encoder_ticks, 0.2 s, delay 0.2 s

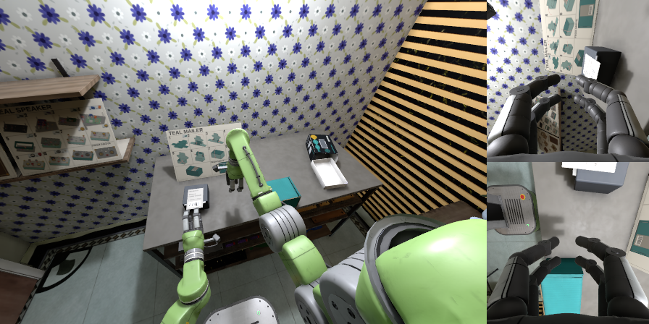R joints -8 4 76 34 66 -147 70, 554 -104 975, 0 11 -99, 100 0 0, 24, tips 18 -20 147, 18 20 147, -18 19 147, -18 -20 147. L joints -39 -43 25 112 -62 -45 86, 467 80 963, 99 -3 -12, -12 0 -99, 22, tips 19 19 146, 18 -19 146, -18 -19 146, -18 19 146. Torso joints 714. Base. Camera 111 -23 1565, 69 -20 -70, -28 -96 0
1957,2089,2910,2436,2801,371,2849,24,18,-20,147,18,20,147,-18,19,147,-18,-20,147,1608,1558,2335,3323,1341,1539,3031,22,19,19,146,18,-19,146,-18,-19,146,-18,19,146,714,0,0,2048

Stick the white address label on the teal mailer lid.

1957,2090,2910,2436,2801,372,2849,24,18,-20,147,18,20,147,-18,20,147,-18,-20,147,1756,1682,2174,3238,1015,1797,3225,22,19,19,147,18,-19,147,-18,-19,147,-18,19,147,714,0,0,2048
